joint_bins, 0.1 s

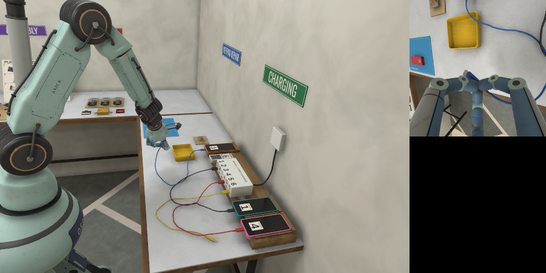R joints -30 22 126 80 13 74, 371 308 130, 20 44 -88, -47 -74 -48, 1, tips 0 -6 132, 8 4 133, -9 5 133. Torso joints 285. Base. Camera 298 -700 708, 22 86 -46, 97 -23 5

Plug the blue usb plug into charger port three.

131 126 129 128 116 140 0 128 128 128 128 128 128 128 128 128 128 128 128 128
